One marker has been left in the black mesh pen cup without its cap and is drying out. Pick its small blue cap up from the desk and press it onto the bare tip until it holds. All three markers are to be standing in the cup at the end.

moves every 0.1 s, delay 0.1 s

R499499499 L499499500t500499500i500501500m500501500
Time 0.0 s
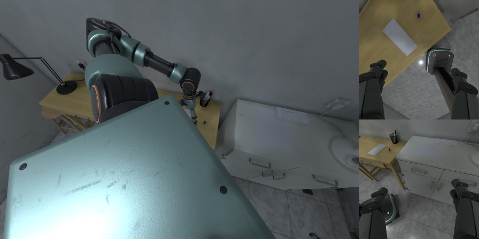C560 R639648218497561579600496507126t500425646i512574647m488574647e569605137 L511645344500600500550500413126t500575645i512426647m488426647e439557358

L503501502502499497500t500491500i500509500m500509500
L510505507506497492500t500488500i500512500m500512500
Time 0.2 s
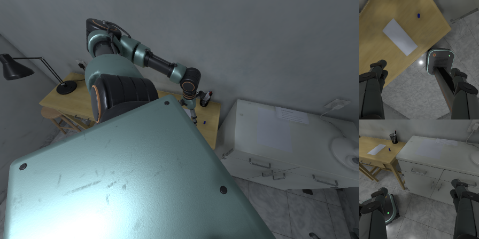C560 R639648218497561579600496507126t500425646i512574647m488574647e569605137 L512645344500600500550500413126t500575645i512426647m488426647e439558357

L515508511509496488500t500489500i500511500m500511500
L518509513511495487500t500492500i500511500m500511500
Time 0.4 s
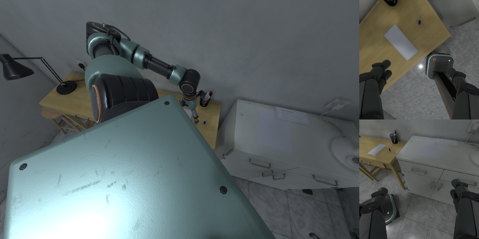C560 R639648218497561579600496507126t500425646i512574647m488574647e569605137 L515647346507600506552501415112t500565646i512436647m488436647e438559357

L520509513512495486500t500493500i500511500m500511500
L520510513512495485500t500494500i500511500m500511500
